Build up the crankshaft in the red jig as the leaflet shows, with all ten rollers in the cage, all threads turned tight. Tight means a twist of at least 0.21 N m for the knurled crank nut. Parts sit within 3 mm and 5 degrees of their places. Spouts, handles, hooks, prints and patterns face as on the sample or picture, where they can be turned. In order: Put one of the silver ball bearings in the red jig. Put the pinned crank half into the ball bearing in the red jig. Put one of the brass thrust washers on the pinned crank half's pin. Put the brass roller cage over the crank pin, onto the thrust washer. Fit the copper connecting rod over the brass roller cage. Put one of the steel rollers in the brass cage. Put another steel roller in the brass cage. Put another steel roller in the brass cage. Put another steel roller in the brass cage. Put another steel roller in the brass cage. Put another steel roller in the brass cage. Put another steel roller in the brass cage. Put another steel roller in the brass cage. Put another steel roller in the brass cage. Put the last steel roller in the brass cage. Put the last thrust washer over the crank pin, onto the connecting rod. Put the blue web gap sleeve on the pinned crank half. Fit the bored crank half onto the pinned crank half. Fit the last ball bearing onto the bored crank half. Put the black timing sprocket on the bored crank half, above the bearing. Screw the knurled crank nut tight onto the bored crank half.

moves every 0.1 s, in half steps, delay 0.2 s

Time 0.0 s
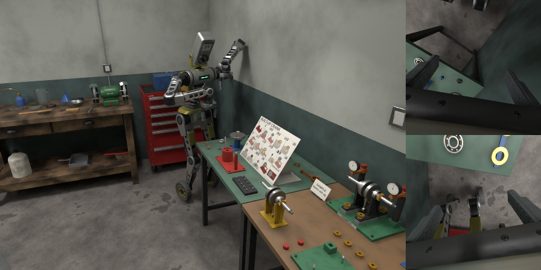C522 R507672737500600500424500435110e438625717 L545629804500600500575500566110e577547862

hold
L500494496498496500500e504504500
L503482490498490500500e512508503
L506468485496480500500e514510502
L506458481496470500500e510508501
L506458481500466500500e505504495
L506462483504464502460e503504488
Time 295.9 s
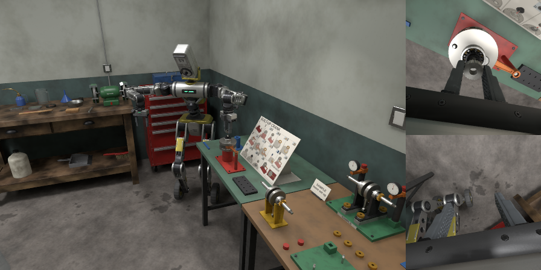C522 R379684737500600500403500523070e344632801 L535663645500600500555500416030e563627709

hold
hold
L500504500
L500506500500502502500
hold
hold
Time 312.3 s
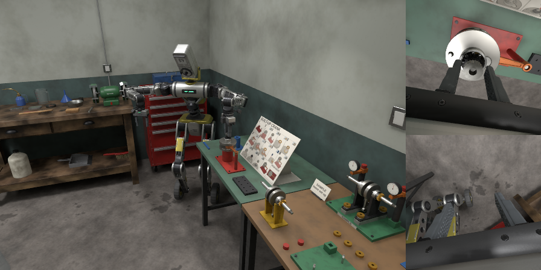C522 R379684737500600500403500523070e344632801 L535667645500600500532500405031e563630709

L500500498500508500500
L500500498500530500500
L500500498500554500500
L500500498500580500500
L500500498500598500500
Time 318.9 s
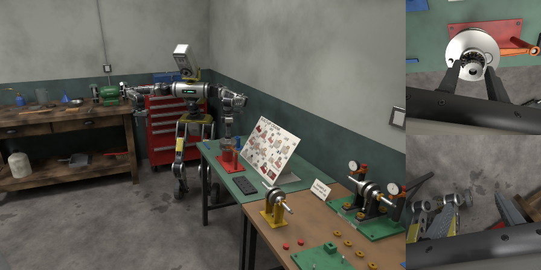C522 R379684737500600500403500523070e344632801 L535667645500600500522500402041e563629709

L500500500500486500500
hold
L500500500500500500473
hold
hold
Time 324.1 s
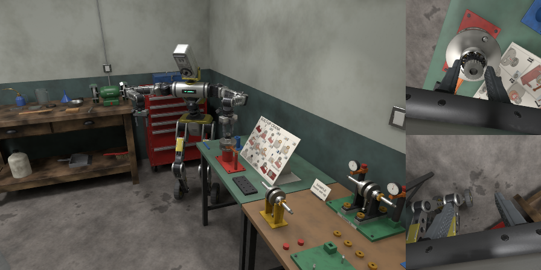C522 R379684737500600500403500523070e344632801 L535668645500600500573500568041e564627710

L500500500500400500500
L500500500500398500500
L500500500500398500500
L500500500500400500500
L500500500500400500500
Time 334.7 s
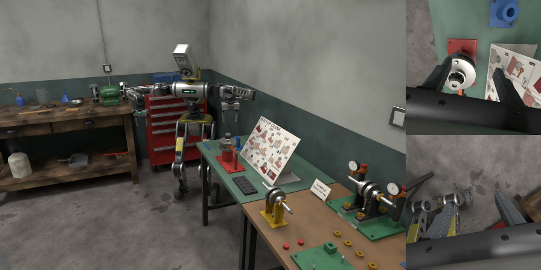C522 R379684737500600500403500523070e344631801 L540653667500600500599500511070e580623722

done
